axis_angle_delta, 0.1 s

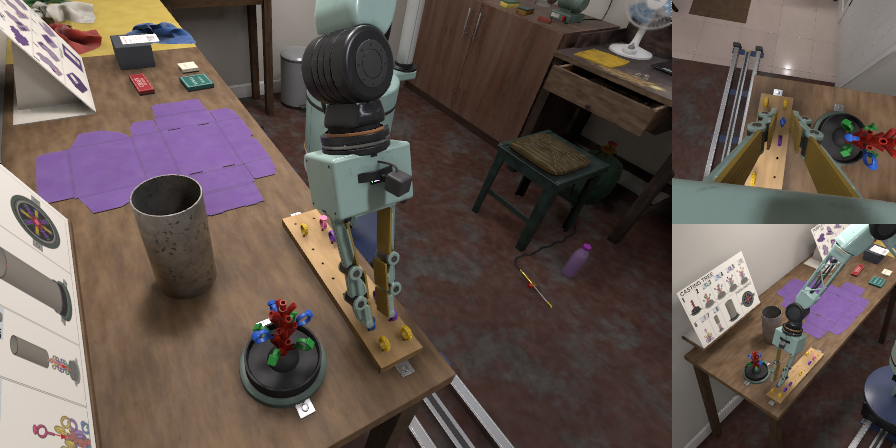R 759 -430 85, 42 0 -91, 0 -100 0, 27. Base. Camera 1030 -699 579, -61 42 -67, 49 87 8

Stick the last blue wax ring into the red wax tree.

position: -0.1 0.1 -2.3; rotation: 0.46 -0.51 -0.73 0.5
base: 0.0 0.0 0.0
